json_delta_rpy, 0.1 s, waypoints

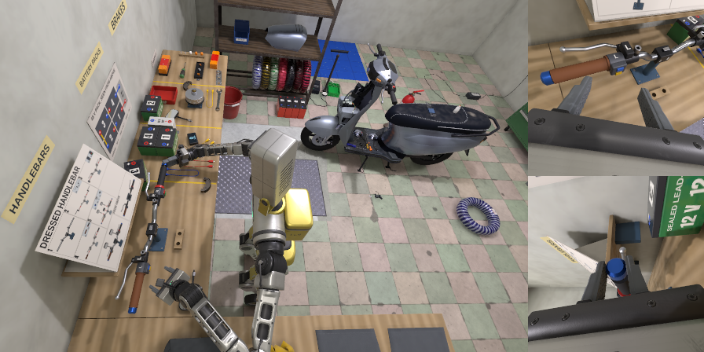R 551 -367 160, 82 56 14, 17 0 -99, 28. L 458 232 252, 67 -42 -62, -53 -85 0, 70. Base. Camera 201 466 1353, -12 -54 -83, -99 4 12

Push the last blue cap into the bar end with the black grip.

{"right": {"position": {"x": -0.1, "y": 3.3, "z": 1.3}, "grip": 0.00}, "left": {"position": {"x": 0.0, "y": 0.0, "z": 0.1}}}
